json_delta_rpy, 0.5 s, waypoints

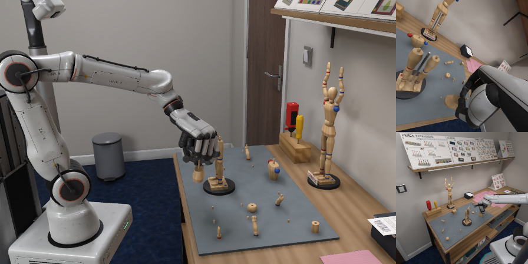R 440 150 167, -1 -17 -98, 97 -23 3, 0, tips 24 54 154, 26 76 157, 9 64 90, -14 60 81, -31 59 74. Camera 626 -925 697, -16 92 -35, 99 16 -3

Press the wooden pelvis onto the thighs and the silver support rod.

{"arm": {"position": {"x": 4.5, "y": 83.9, "z": 79.1}, "rotation": {"roll": -0.6, "pitch": -1.8, "yaw": 10.2}, "thumb": {"thumb_x": 1.7, "thumb_y": 7.6, "thumb_z": -3.1}, "index": {"index_x": 1.5, "index_y": -7.9, "index_z": -4.2}, "middle": {"middle_x": 0.0, "middle_y": 0.0, "middle_z": -1.0}, "ring": {"ring_x": -0.1, "ring_y": 1.1, "ring_z": -1.2}, "little": {"little_x": -0.2, "little_y": 1.1, "little_z": -1.2}}}
